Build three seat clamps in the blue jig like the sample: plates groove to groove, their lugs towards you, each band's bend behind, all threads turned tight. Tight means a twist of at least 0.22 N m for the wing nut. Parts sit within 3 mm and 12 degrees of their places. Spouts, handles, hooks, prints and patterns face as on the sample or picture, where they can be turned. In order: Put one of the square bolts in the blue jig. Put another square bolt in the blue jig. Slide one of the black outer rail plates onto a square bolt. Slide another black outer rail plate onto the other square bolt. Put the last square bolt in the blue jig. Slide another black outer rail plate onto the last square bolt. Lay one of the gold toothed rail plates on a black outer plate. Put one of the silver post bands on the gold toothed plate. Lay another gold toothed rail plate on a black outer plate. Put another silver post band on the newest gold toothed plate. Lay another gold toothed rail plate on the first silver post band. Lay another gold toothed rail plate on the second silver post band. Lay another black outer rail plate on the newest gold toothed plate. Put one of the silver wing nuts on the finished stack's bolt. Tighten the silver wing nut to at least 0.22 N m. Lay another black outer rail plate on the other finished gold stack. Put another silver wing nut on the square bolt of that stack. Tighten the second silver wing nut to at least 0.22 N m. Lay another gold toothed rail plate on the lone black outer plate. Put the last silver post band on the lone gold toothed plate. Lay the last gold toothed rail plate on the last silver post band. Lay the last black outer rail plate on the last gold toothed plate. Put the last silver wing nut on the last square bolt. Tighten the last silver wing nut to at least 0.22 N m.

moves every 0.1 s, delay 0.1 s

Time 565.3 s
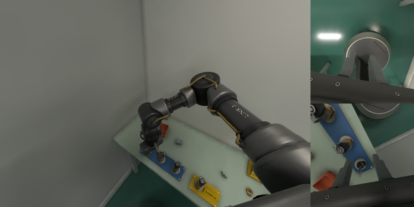C543 R496658321500600500423500437046e547564339 L429686248500600500574500567030e421636172

L500500499 B513501578
B512501574
B512501570
B511501564
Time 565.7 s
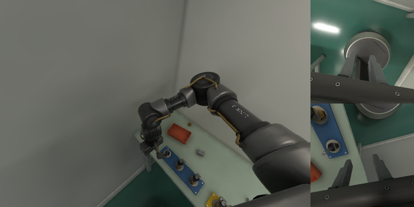C543 R496658321500600500423500437046e547564339 L430686247500600500574500567030e421636171

B510501557
B508501548
B507500539
L501500500 B505500530
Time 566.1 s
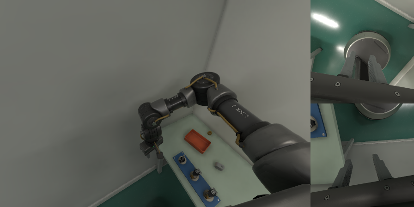C543 R496658321500600500423500437046e548564339 L430686247500600500574500567030e421635171

B503500519
hold
R502500499 L500499501 B501500496
B503500485
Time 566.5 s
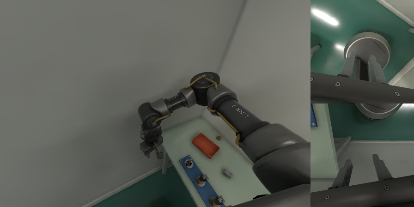C543 R496658321500600500423500437046e548564339 L430686248500600500574500567030e421636172

L501500500 B505500473
R501500502 L501500501 B507500462
B508500452
B510500444
